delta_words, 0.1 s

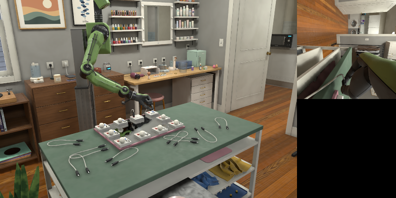R 8 542 1552, 65 59 -48, 64 -8 76, 2, tips 14 35 123, 16 58 125, 7 45 63, -10 43 56. Base. Camera 1415, -1 29 96, 100 2 0

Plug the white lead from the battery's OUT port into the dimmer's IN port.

R up 5 tipaway 0 close 2t500504499i501496499m500499502r500499502 B500500500
